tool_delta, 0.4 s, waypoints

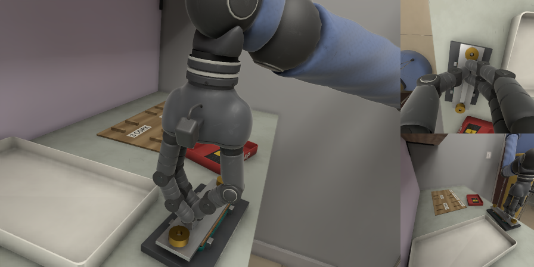R 18 235 293, -1 100 0, -94 -1 35, 0, tips 0 -7 175, 15 5 177, -15 5 177. Base. Camera 318, 4 39 92, 99 -11 0

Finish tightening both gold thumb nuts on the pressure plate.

R524504500501500412500t500500500i500500500m500500500 B500500500
